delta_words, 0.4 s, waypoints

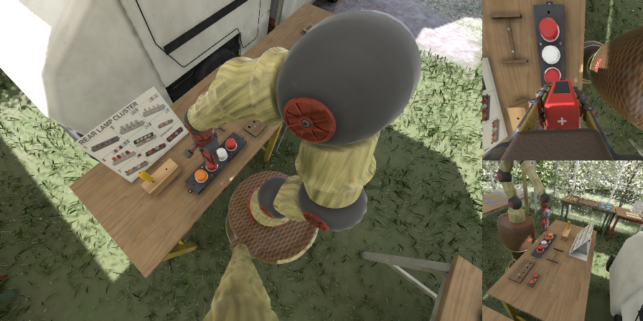R -129 698 310, 0 100 0, 78 0 -62, 41. Base. Camera 897, 0 92 39, 100 0 0

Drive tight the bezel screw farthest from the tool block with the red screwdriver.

R right 57 up 1 away 69 cw 1 close 9 B500500500
